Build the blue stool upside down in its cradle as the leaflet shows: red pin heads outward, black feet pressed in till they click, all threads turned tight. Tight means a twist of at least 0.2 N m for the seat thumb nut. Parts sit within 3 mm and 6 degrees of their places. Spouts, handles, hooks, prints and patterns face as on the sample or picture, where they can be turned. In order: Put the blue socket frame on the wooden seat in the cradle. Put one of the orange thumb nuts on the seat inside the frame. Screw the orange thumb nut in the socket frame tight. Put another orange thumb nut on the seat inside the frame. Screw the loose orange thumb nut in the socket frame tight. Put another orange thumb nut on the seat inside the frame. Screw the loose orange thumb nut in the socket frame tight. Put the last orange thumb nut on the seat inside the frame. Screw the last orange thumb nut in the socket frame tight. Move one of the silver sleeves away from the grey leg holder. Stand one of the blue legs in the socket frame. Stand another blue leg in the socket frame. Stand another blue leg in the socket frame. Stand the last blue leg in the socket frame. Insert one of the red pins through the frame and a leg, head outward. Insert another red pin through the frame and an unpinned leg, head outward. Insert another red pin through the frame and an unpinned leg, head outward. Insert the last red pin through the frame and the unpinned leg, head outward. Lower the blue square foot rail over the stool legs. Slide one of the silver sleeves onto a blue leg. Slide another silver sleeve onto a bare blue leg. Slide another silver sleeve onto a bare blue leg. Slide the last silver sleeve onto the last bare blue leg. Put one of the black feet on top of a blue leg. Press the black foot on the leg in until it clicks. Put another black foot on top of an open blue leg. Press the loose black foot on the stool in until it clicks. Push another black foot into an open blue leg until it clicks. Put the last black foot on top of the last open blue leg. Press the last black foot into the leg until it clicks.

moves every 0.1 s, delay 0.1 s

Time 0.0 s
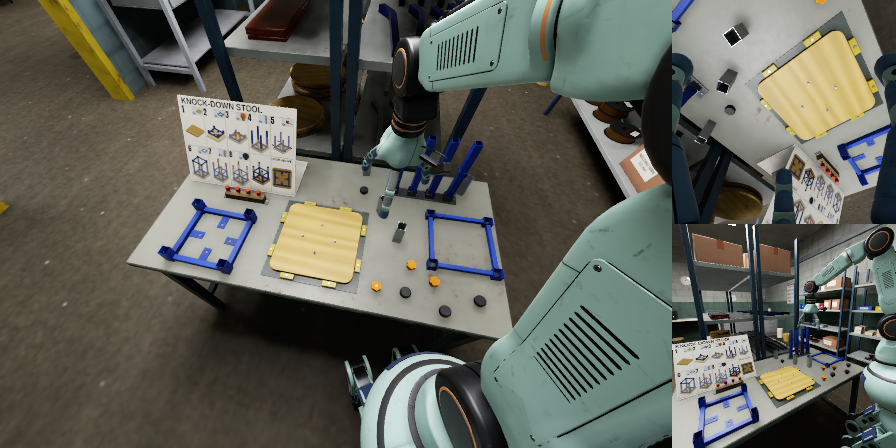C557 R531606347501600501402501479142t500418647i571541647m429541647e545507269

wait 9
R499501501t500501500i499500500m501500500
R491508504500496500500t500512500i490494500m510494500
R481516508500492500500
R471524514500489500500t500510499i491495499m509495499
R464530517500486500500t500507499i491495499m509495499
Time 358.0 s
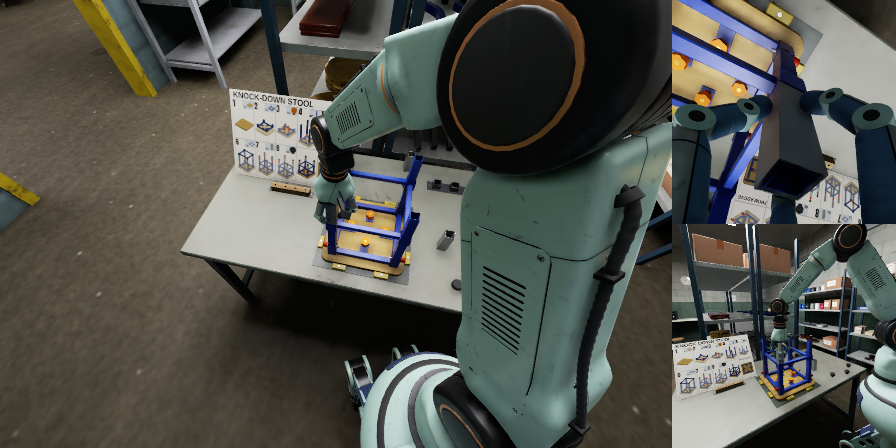C557 R497635349498600501403497524030t500480645i522511646m479511646e530517289

R501488500t500489501i507505500m493505500
R500476500t500489501i507505500m493505500
R499463500i504503500
R502455501i502502500m498502500
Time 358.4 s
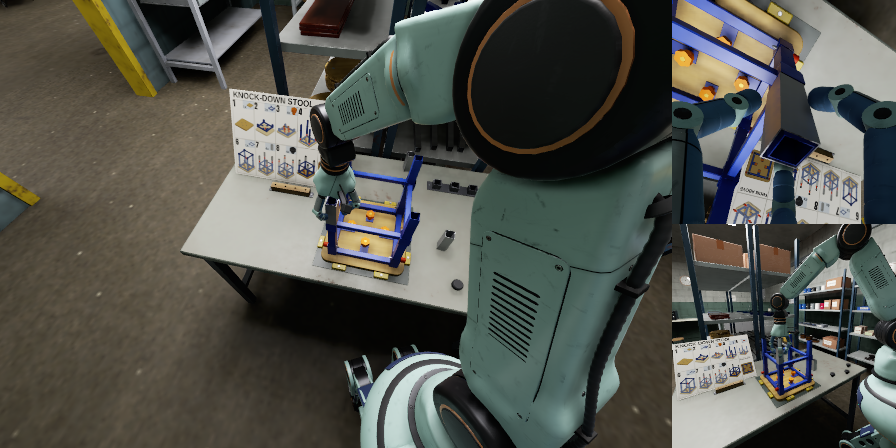C557 R497625349497600501403497524048t500469646i528516646m472516646e533515284

R515458504t500498500
R530467508
R542483511
R548496513
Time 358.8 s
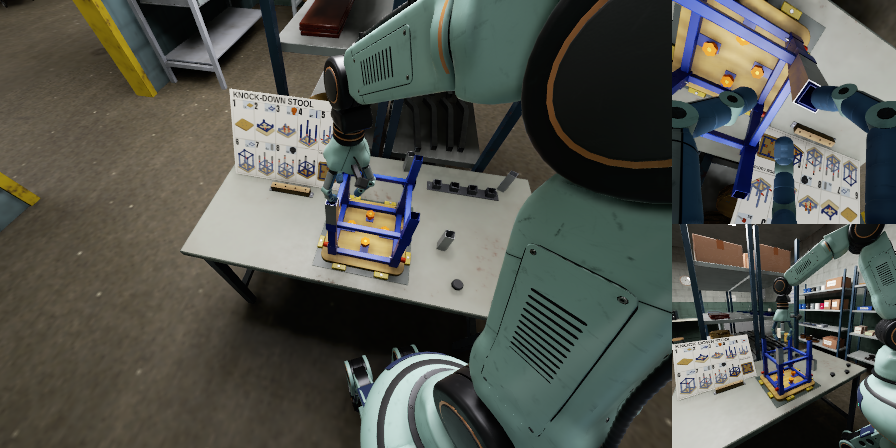C557 R509611352497600501403497524050t500467646i529517646m472516646e539511278

R550507513
R551512513500501499500
R550516513500502499500
R549520512500502499500
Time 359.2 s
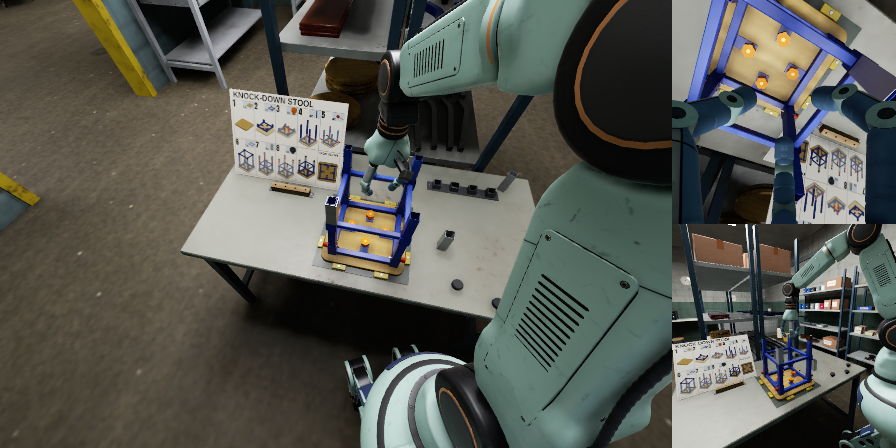C557 R531615357497600501403497525050t500467646i529517646m472516646e543512281

R546523509
R545526507500502499500
R544529505
R543531503500501499500
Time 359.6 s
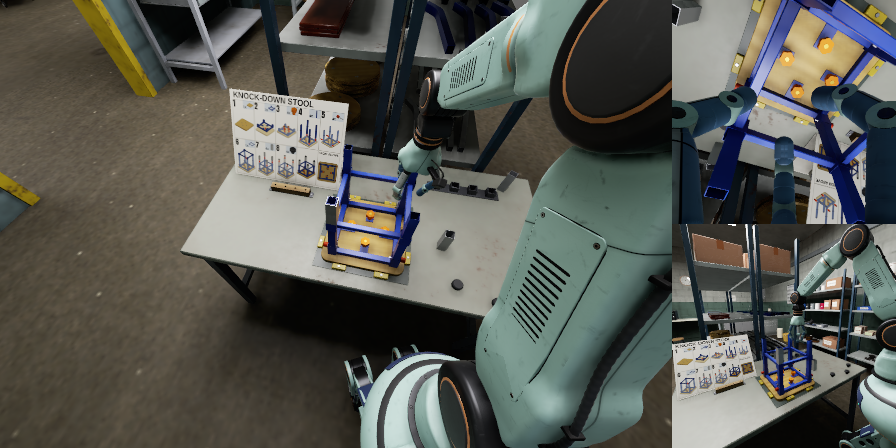C557 R551626360498600500404498527050t500467646i529517646m472516646e548515289

R542533500500502498500
R541534498
R540534496500501499500
R539535495500501499500
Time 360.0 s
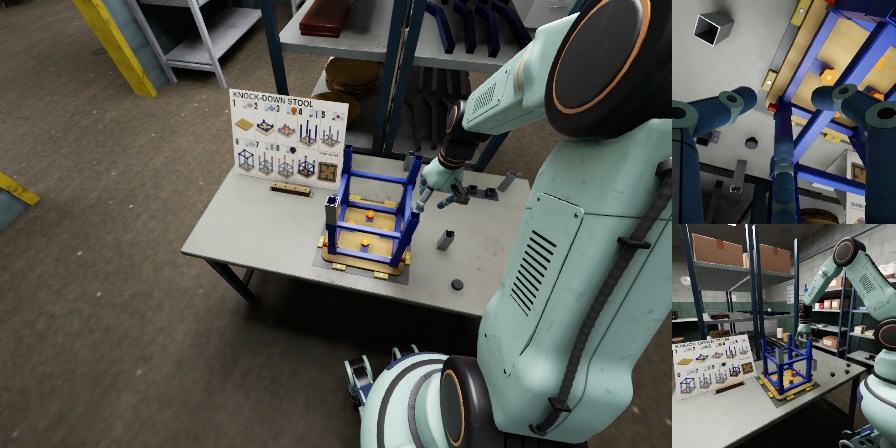C557 R569641360499600500404499529050t500467646i529517646m472516646e555520297

R537536494500502499500
R537537492500502499500
R535535492
R532533492500501499500
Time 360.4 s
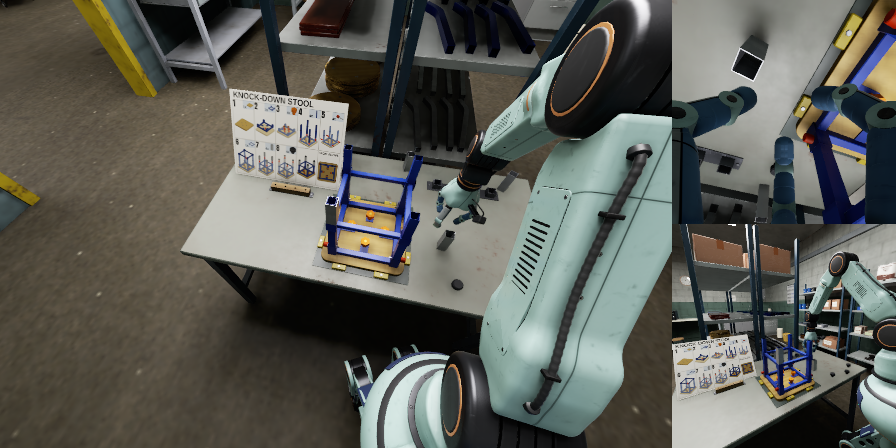C557 R585657356499600499405499531050t500467646i529517646m472516646e564528305

R525526494
R517518495
R508509497
hold
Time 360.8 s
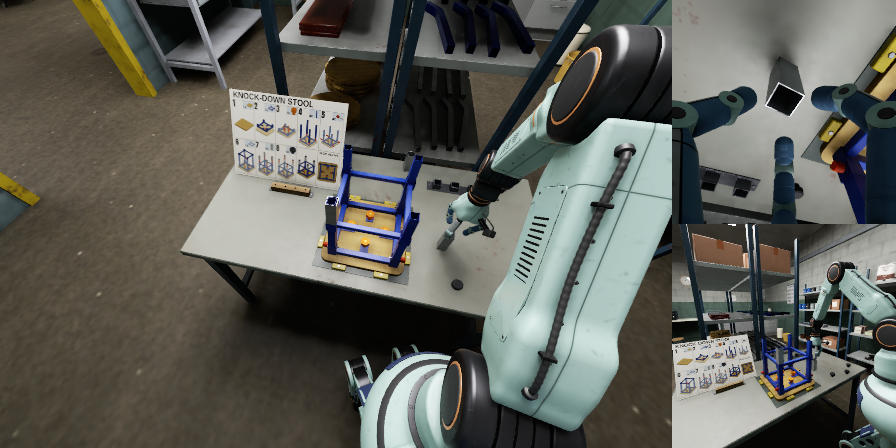C557 R593665354499600500405500532050t500467646i529517646m472516646e569533309

hold
hold
hold
R500512501501499499500
R500525502501498499500
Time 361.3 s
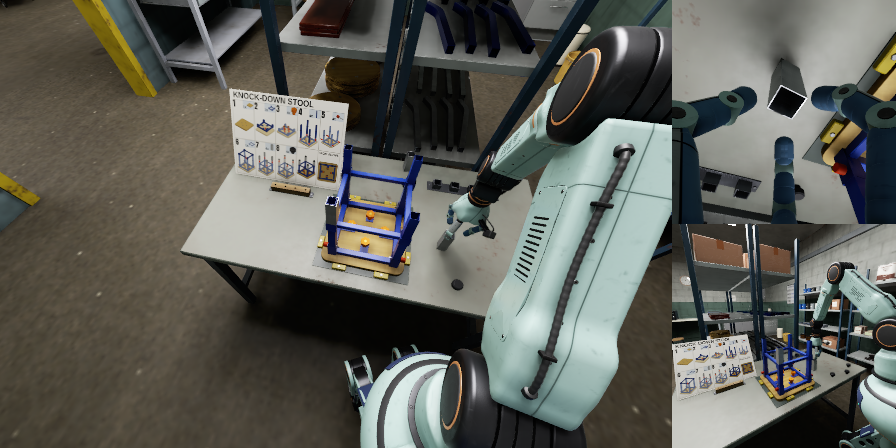C557 R593666355500600500405500532050t500467646i529517646m472516646e569534310

R500536502
R500539501
R499535500
R499526500
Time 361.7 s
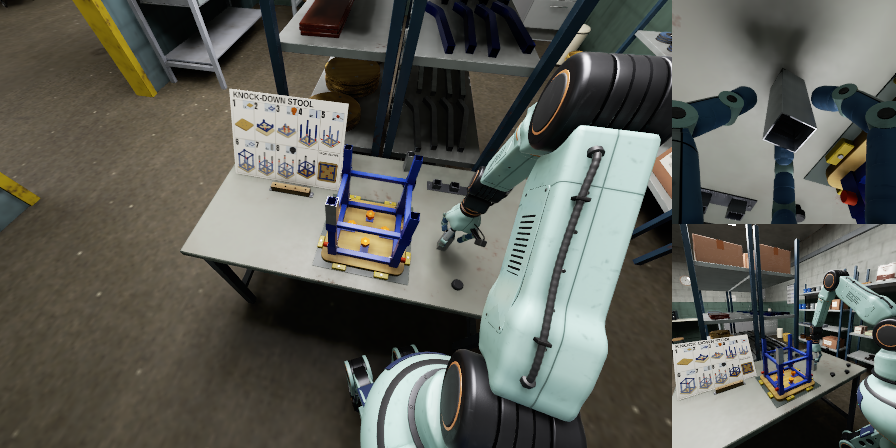C557 R593681355500600500405500530050t500467646i529517646m472516646e572545318

R500513500
hold
R500500500
hold
Rt500505500i496497500m504497500
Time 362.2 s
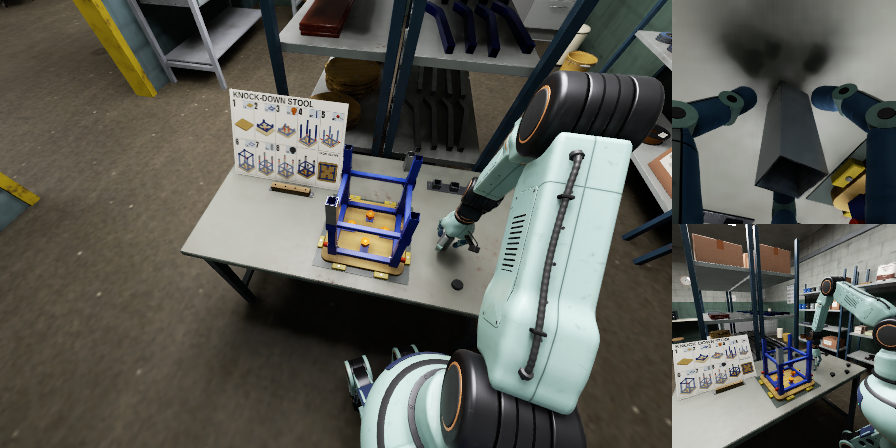C557 R593686355500600500405500530050t500467646i529517646m472516646e573547320

Rt500511500i490494500m510494500
hold
Rt500511500i490495500m510494500
Rt500499500i499500499m501500499
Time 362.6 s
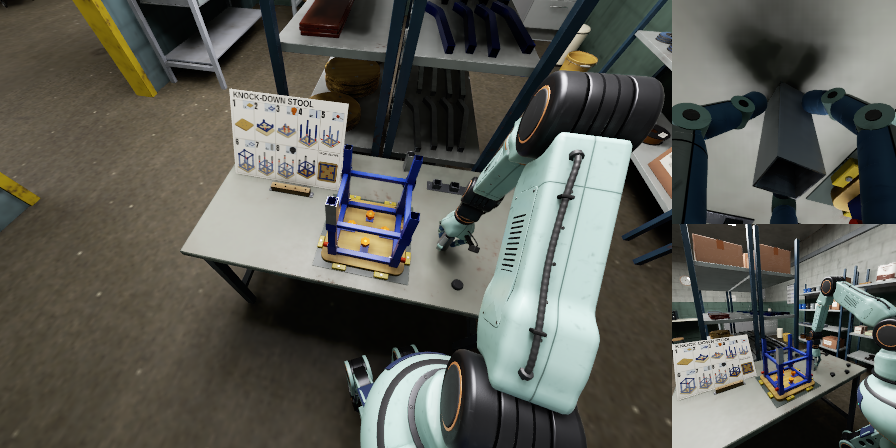C557 R593686355500600501405500530030t500478646i521511647m479511647e573547319

Rt500501499i494498497m505498497
Rt500505497i489495494m511495494
Rt500509496i486493493m514493493
hold
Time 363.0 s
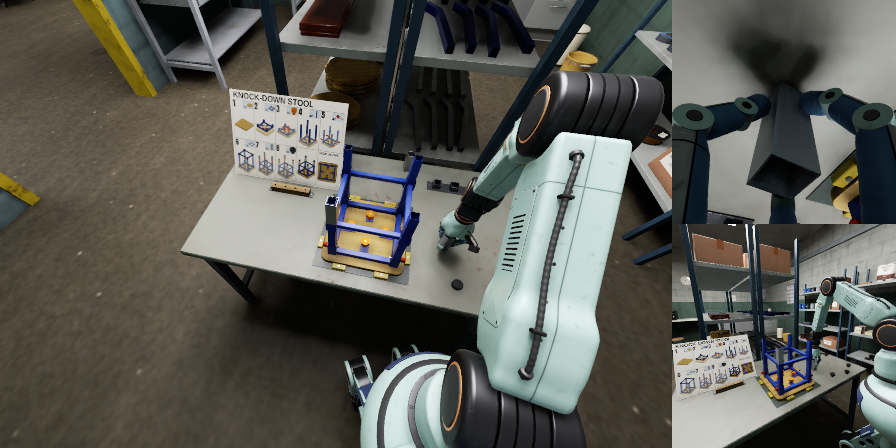C557 R593686355500600500405500530027t500480645i520510645m480510645e573547319

hold
R500498500
R500489500
R499477499
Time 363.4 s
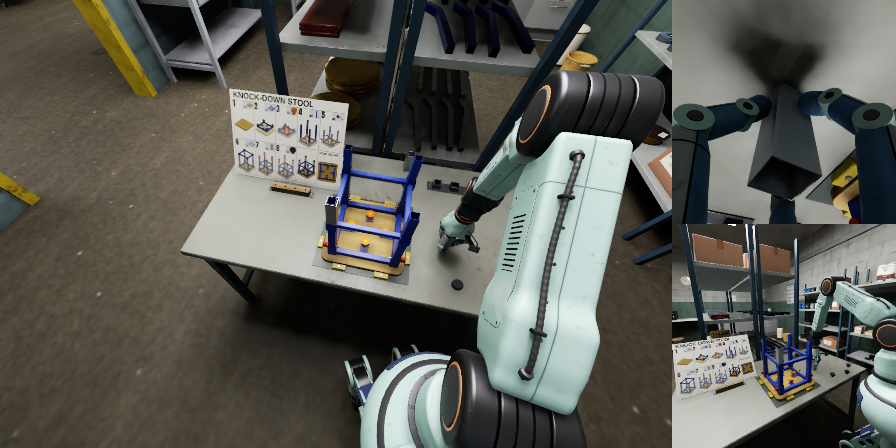C557 R593684355500600501405500530027t500480645i520510645m480509645e573546318

R494465496
R489457494
R485453492500499500500
R482453490499498501500
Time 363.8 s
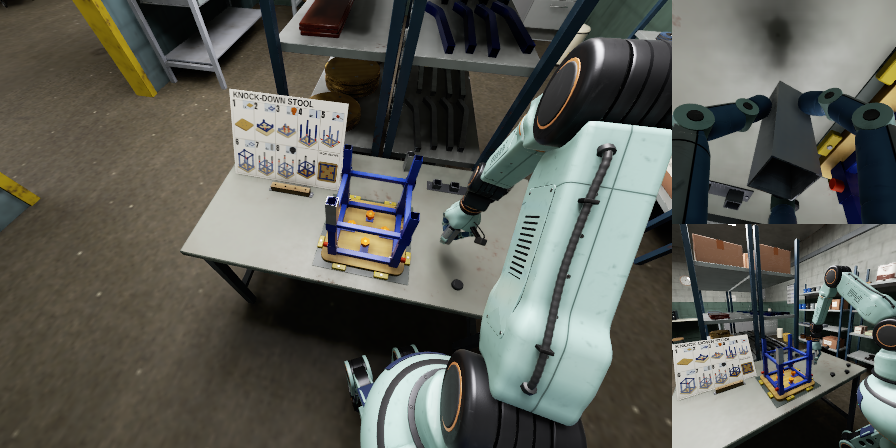C557 R589667353501600501405500530027t500480645i520510645m480509645e567532309

R481454489499498501500
R480454489499498500500
R479455488499498500500
R479455488499498501500
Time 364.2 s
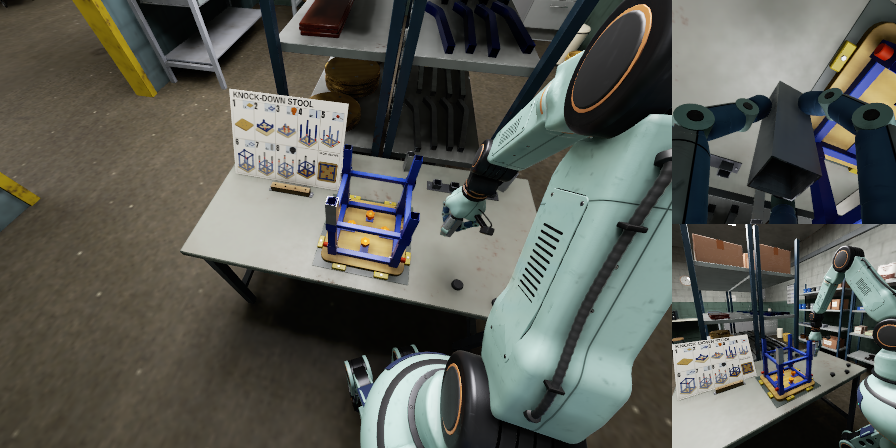C557 R580647348501600500404501527027t500480645i520510645m480509645e559519294

R479454489500498501500
R479454489500498500500i486495494m514495494
R478455489499498500500
R477456489499498501500
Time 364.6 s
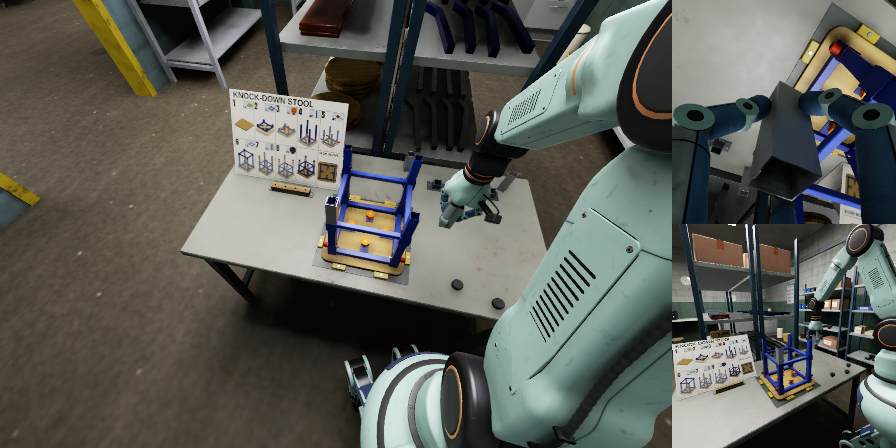C557 R571627343501600500403501524027t500480645i520510645m480509645e552510278

R474457490499498501500
R471460491499498501500
R466469493
R463479495
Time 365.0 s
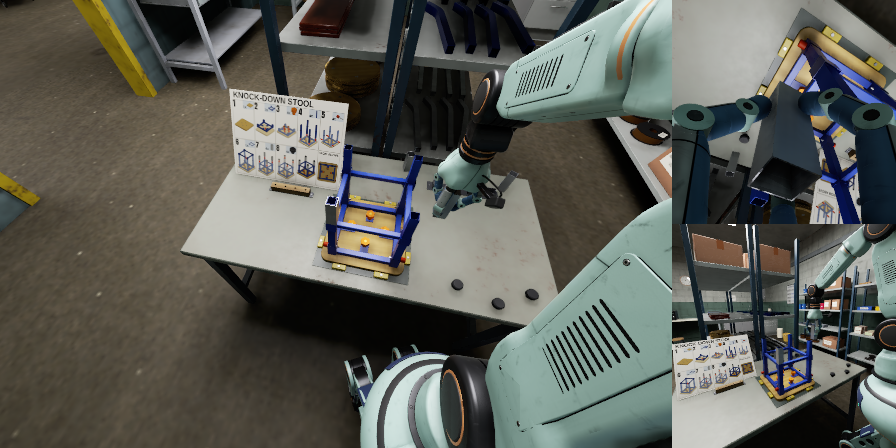C557 R558611338500600500402500522027t500481645i520510645m480510645e548506264

R468491498
R477499499i486496494m514496494
R488501500
hold
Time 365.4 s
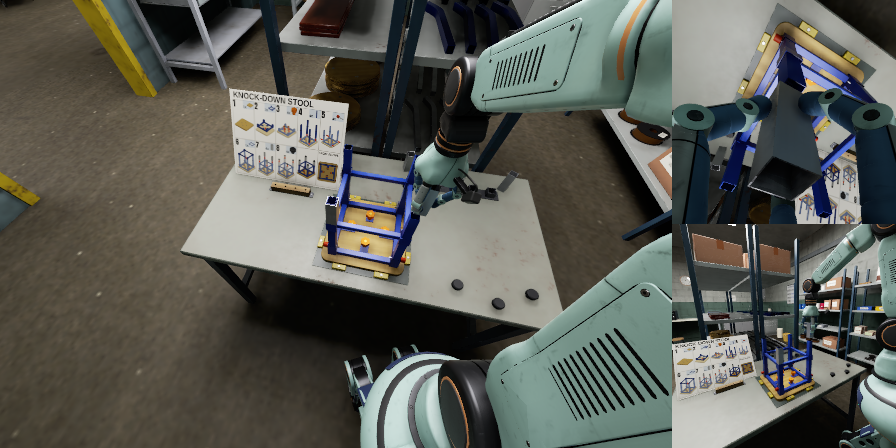C557 R548609337500600500402500522027t500481645i520510645m480510645e547505261

Rt500505498i486495494
hold
R500501500
R499507499501500499500
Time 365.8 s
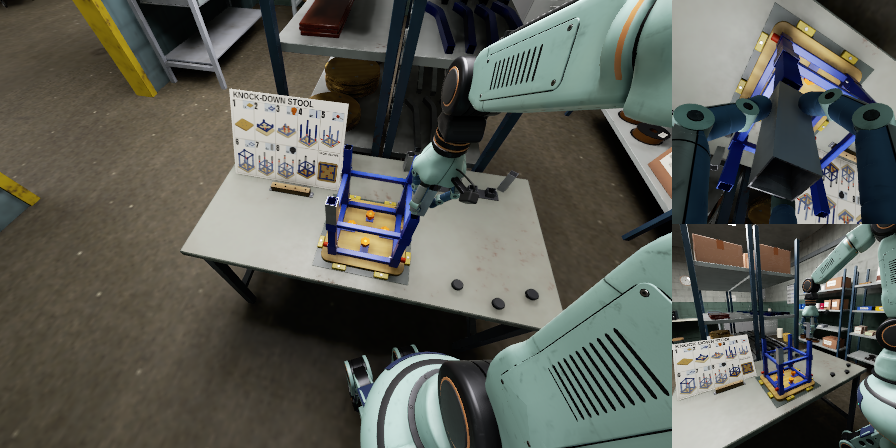C557 R548609338500600500402500522027t500481645i520510645m480510645e547505261

R499513498502499499500
R499514498502499499500
R499512499m515496494
R500507499
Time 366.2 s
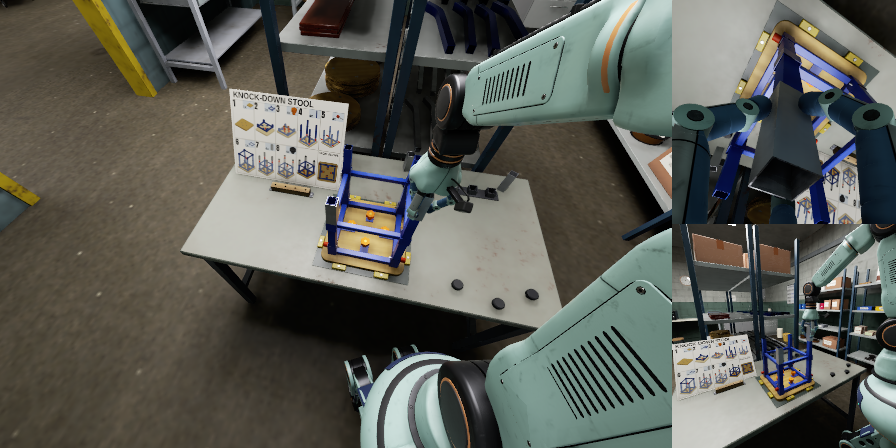C557 R547614337501600502402501521027t500481645i520510645m480510645e547506263

Ri486496494
R500499500
hold
hold
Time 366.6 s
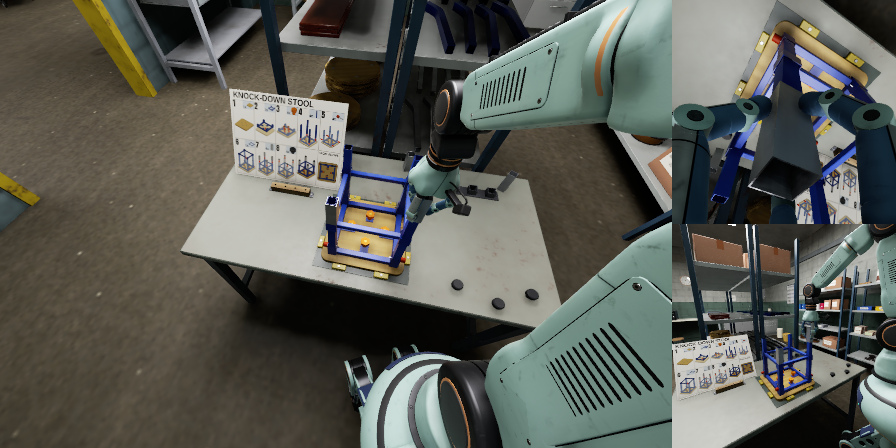C557 R547615337501600502402501521027t500481645i520510645m480510645e547506263

hold
R500510500
R500520500
R500528500
R500531500
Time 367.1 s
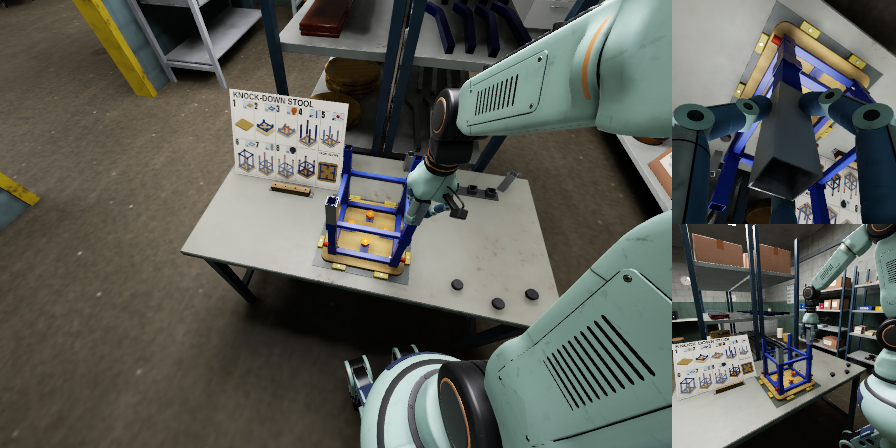C557 R547621337501600502402501521027t500481645i520510645m480510645e547507268

R500529500
R500526499
R500519499
R500512499i485496494
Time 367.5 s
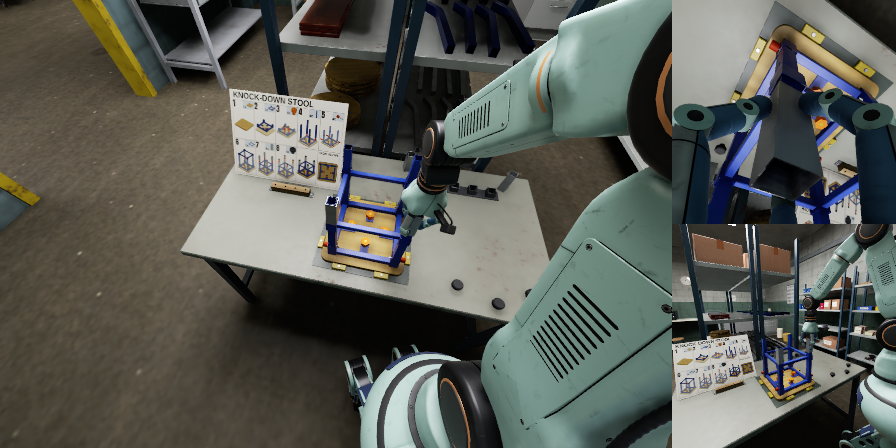C557 R547633337501600502402501521027t500481645i520510645m480510645e546509275

R500506500
hold
hold
R500500500
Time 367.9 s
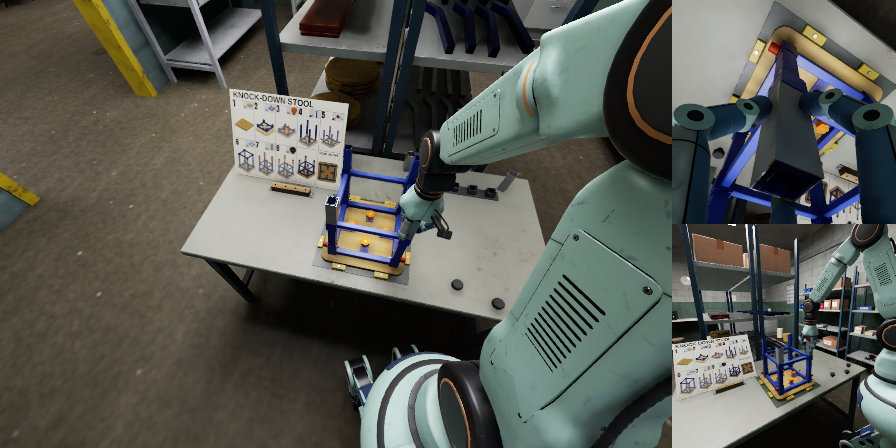C557 R547635337501600502402501521027t500481644i520511645m480510645e546510276

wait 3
R500500500
hold
Rm516496493
hold
Rt500503499i489497496m511497496
Rt500501500i497499499m503499499
Rt500499500i501501500m499500500
Rt500497500i503502500m497502500
R500498501t500494500i504503500m496503500
R500488501t500489501i508505500m492505500
R500476500i506504501m494504501
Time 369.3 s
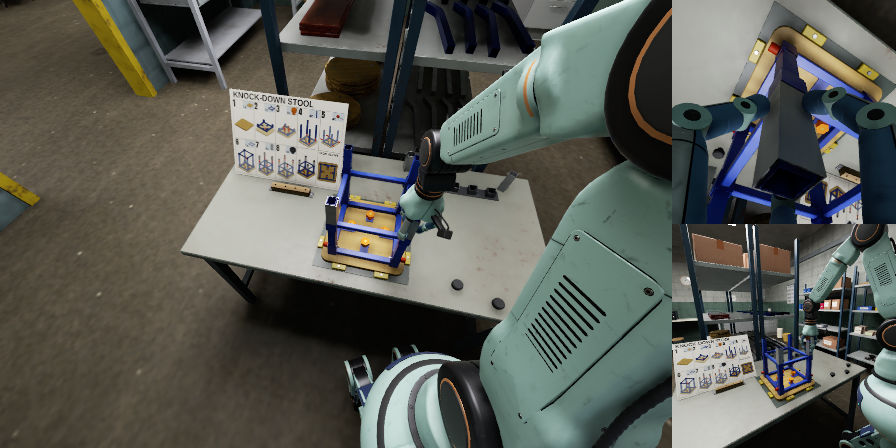C557 R547634337501600502402501521036t500476645i524513646m477512646e546509275

R500463500t500493502m496503501
R503458502t500497501i501501501
R514462508500502500500
R527473515500505500500m500501500
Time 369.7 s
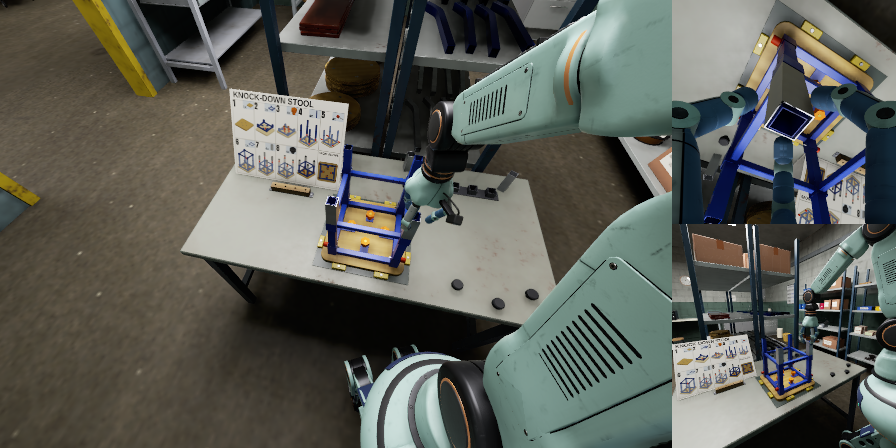C557 R548618338501600502402501521049t500468647i529516647m472516647e547506265

R537488522499507500500
R543502525499507500500
R545511525500506500500
R544515524501506500500
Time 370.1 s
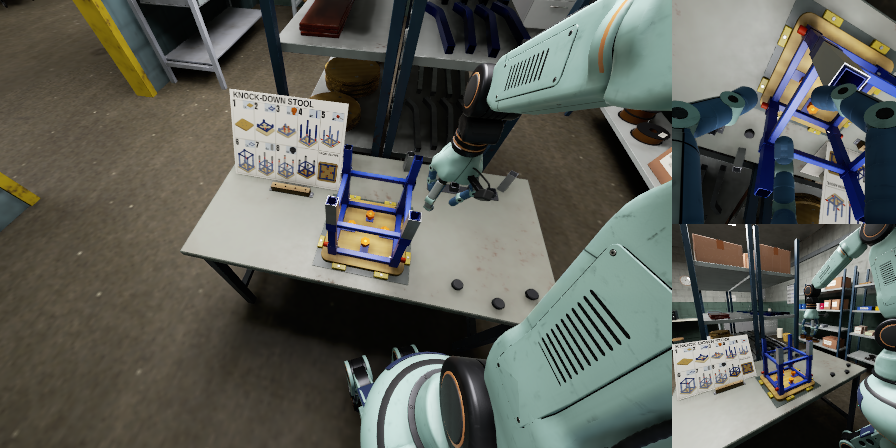C557 R565614347500600501405500531049t500468646i529516647m472516647e550509274

R543517522500507500500
R543519522500507499500
R542521522500506499500
R540523521501506499500
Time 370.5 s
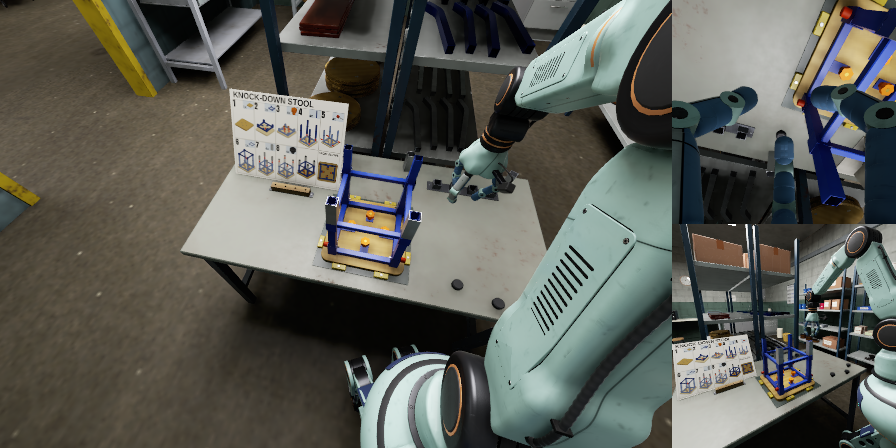C557 R584622356500600501408500540049t500468646i529516647m472517647e558515288

R539524520501507500500
R536522518500506500500
R528518514500504499500
R519513509501503499500
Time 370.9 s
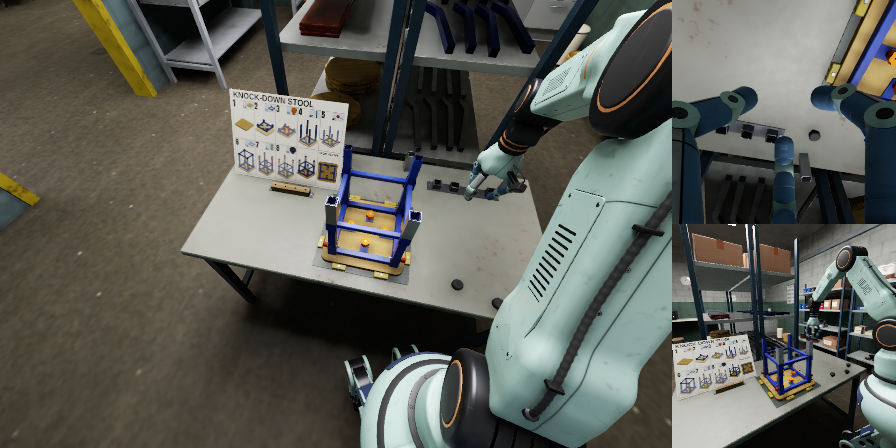C557 R600631364500600500412500548049t500468646i529516647m472517647e567524299

R509507505
hold
hold
hold
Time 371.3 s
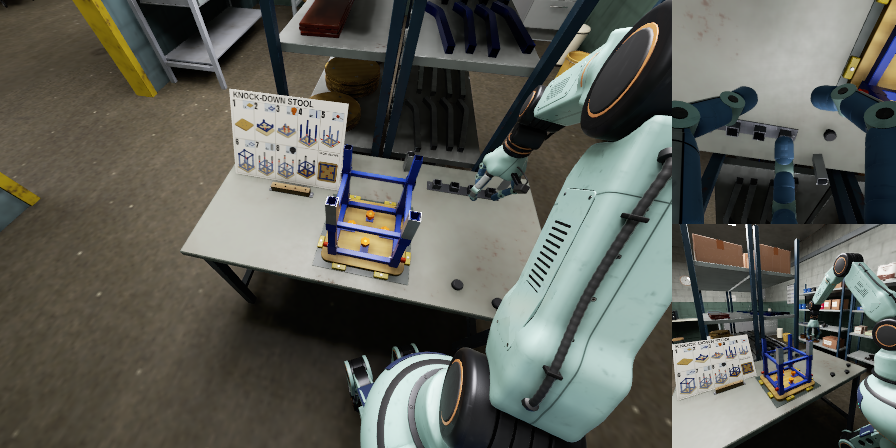C557 R604634366500600501413500549049t500468646i529516647m472517647e569526301

hold
B501499500
B505495500
B511489500
B519481500
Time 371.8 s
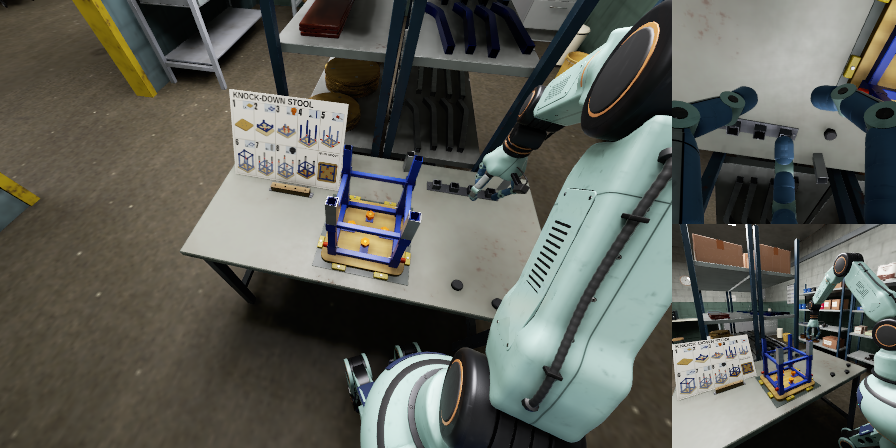C556 R604634367501600502413500549049t500468646i529516647m472517647e570525303

B525475499
B530470499
R501501501 B532468499
B533467500
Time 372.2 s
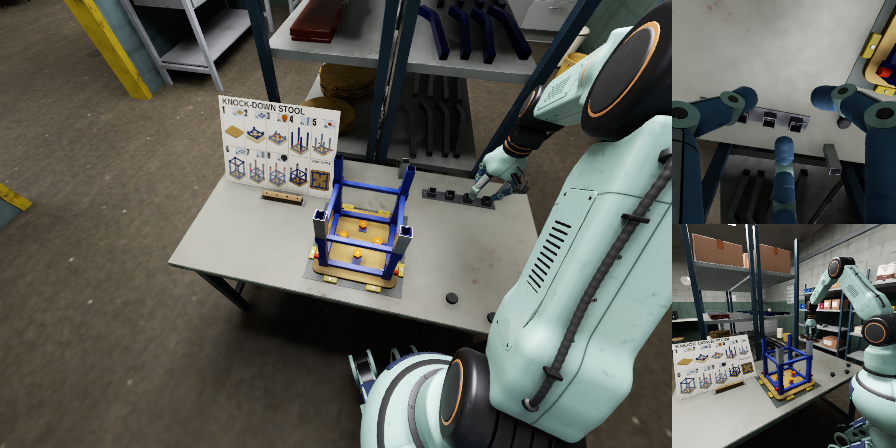C557 R604634366501600501413500549049t500468646i529516647m472517647e570525303

B530470500
B526473499
B521479499
B514486500
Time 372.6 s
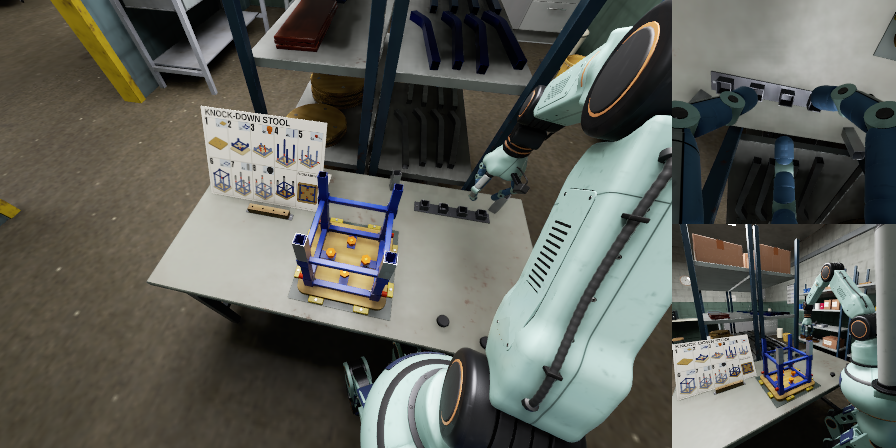C557 R603634366500600501413500549049t500468646i529516647m472517647e569525301

B507493500
hold
hold
hold
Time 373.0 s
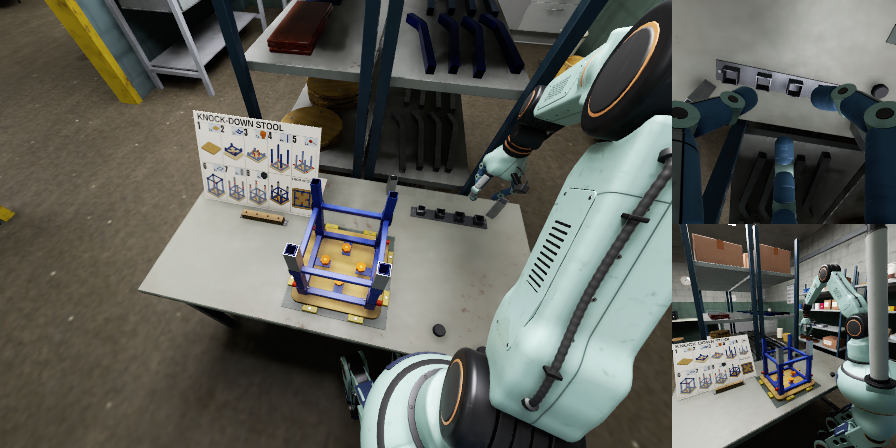C557 R604634366500600501413500549049t500468646i529516647m472517647e569525301

hold
hold
hold
hold
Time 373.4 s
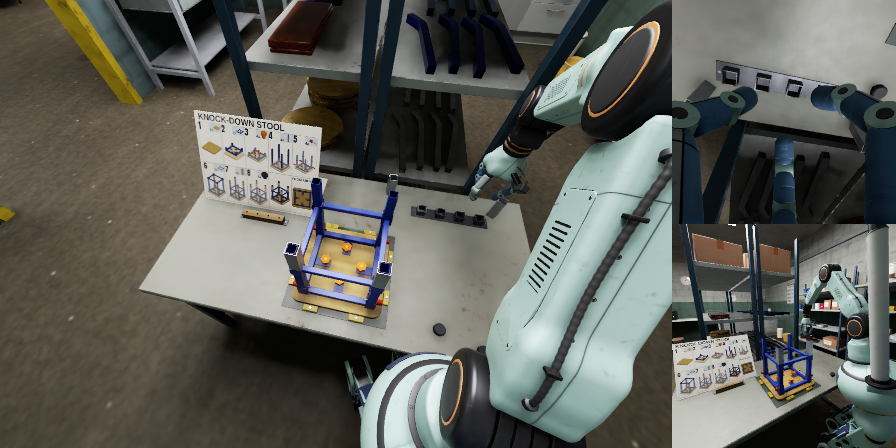C557 R604634366500600501413500549049t500468646i529516647m472517647e569525301

R508506504500501500500
R517512509500503500500
R526519513499505500500
R532523516500505500500
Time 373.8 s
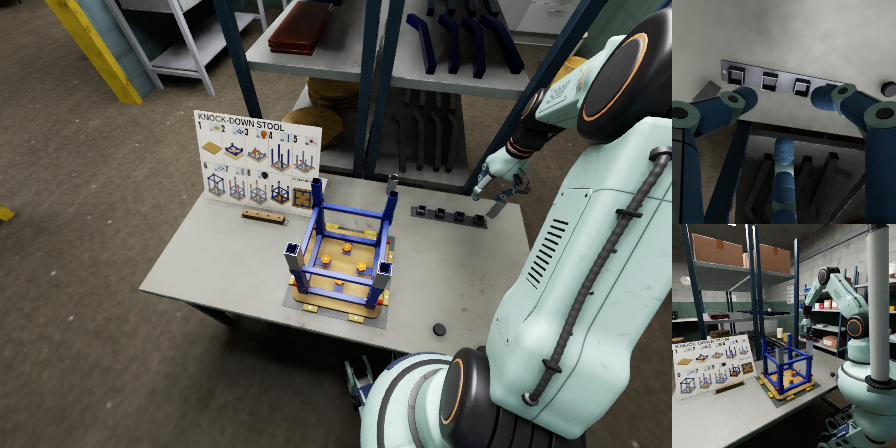C557 R610639370500600501415500553049t500468646i529516647m472517647e573531305

R535526518500506500500
R536526518500506500500
R537527518500506500500
R537526519501506500500
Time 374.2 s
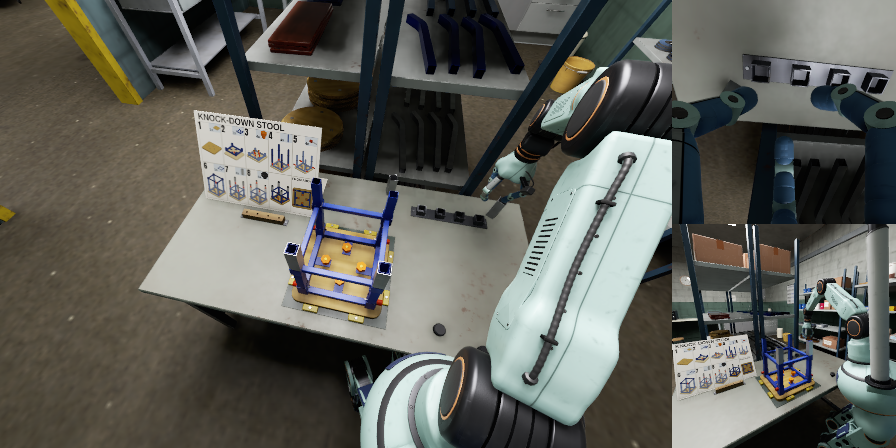C557 R626650377500600500420500560049t500468646i529516647m472517647e584546314

R537526520501506500500
R536525519500506499500
R534523519500506499500
R532520518501506500500
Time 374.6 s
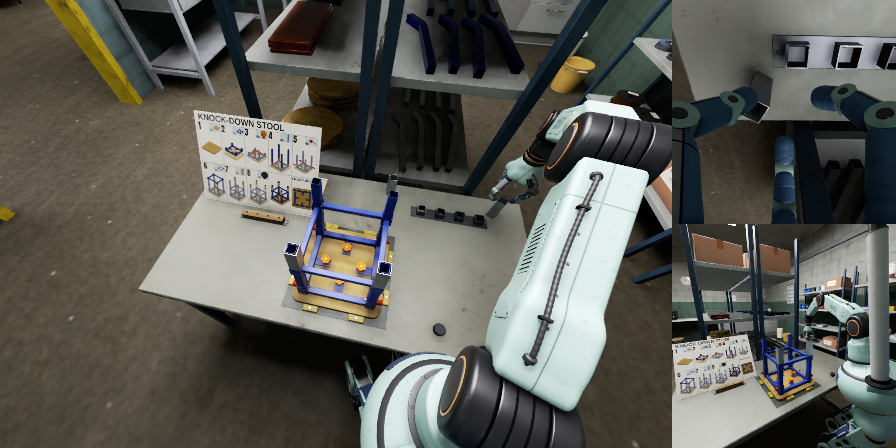C557 R641660385500600499426500567049t500468646i529516647m472517647e595566320

R525515514501504500500
R517510510501503499500
R509504506
hold
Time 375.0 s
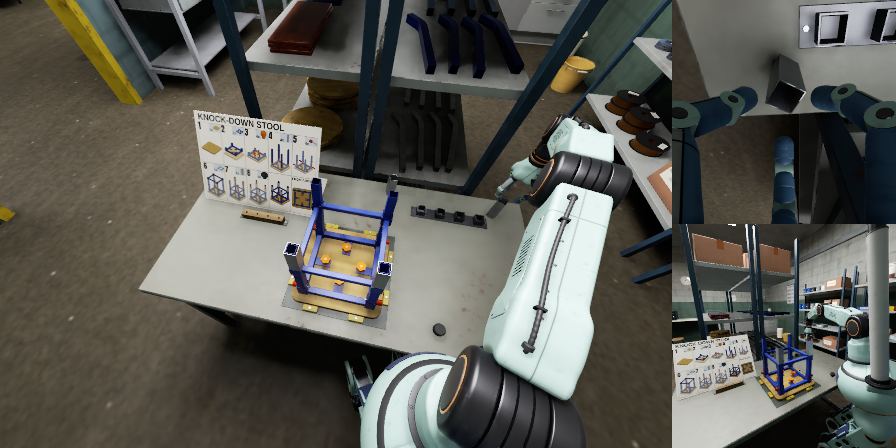C557 R649665390500600500430500571049t500468646i529516647m472517647e600581322

hold
hold
R499512498500497500500
R498524495499495500500
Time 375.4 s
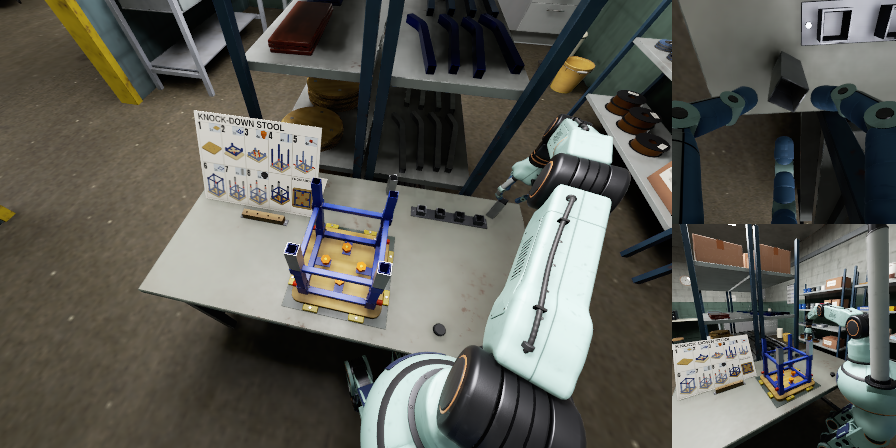C557 R649667390500600500428500570049t500468646i529516647m472517647e600582322

R498535496499496500500
R499539498
R500535499
R500526500
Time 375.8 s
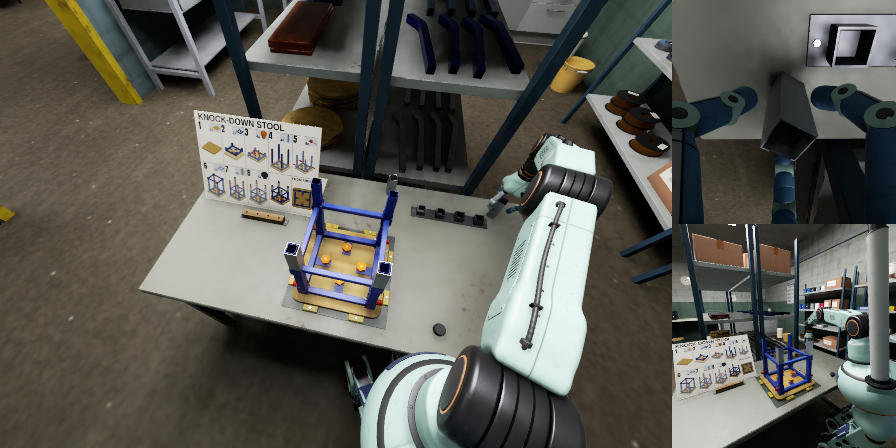C557 R649682388500600499426501567049t500468646i529516647m472517647e601591322

R500514500
hold
hold
hold
Rt500512500i489494500m510494500
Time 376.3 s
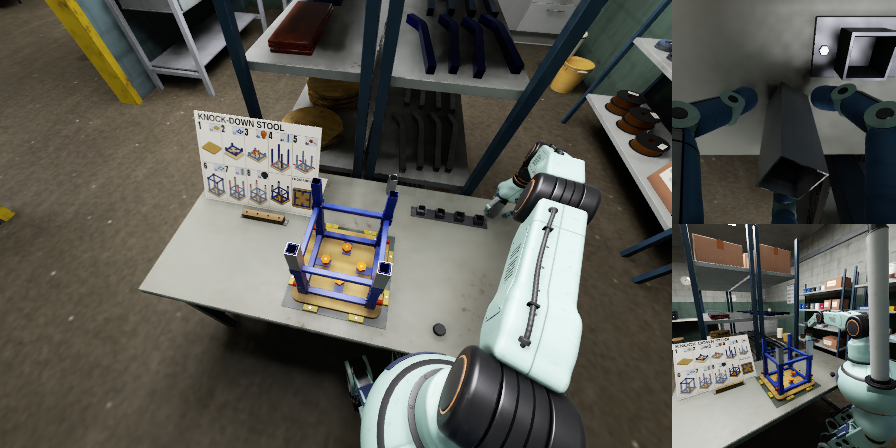C557 R649686388500600499426500567049t500468646i529516647m472517647e601594323

hold
Rt500512500i489494500m511494500
Rt500501500i497499499m502499499
Rt500502498i494497496m506497496
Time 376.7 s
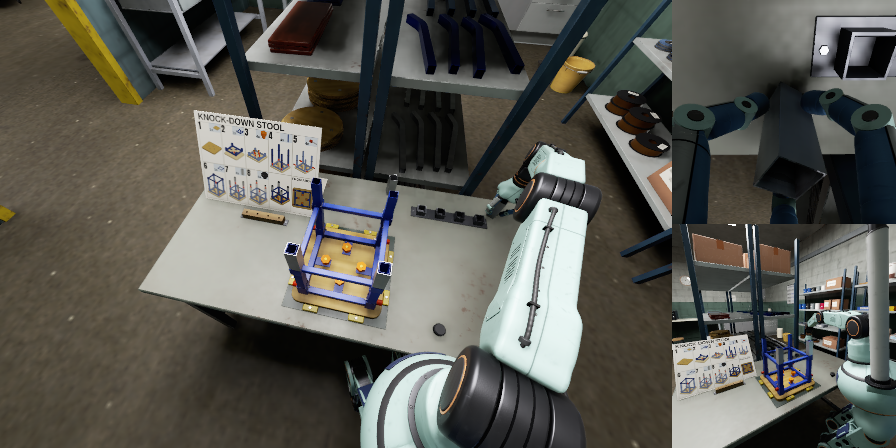C557 R649686388500600499426500567029t500480647i521511648m479511648e601594323

Rt500506496i488494493m512494493
Rt500509495i485492492m515492492
Ri486494494m514494494
R499493500t500507497
